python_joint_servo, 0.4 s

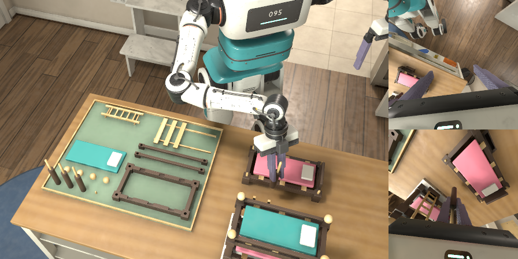R joints 78 32 -74 87 65 -86 47, 601 -160 159, 33 3 -94, -9 100 0, 18. L joints -21 132 38 111 129 -85 41, 380 280 334, 0 0 -100, 0 100 0, 128. Torso joints 367. Base. Camera 1118 -606 1235, -57 19 -80, 31 95 0
right.servo_j([1.357, 0.561, -1.284, 1.515, 1.129, -1.495, 0.813])
right.gripper.move(0.018)
left.servo_j([-0.373, 2.300, 0.666, 1.938, 2.254, -1.482, 0.714])
left.gripper.move(0.128)
torso.move(0.367)
base.move(0.000, 0.000, 0.000)

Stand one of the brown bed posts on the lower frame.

right.servo_j([1.393, 0.274, -1.302, 1.214, 1.129, -1.423, 0.626])
right.gripper.move(0.008)
left.servo_j([-0.373, 2.298, 0.666, 1.937, 2.255, -1.483, 0.713])
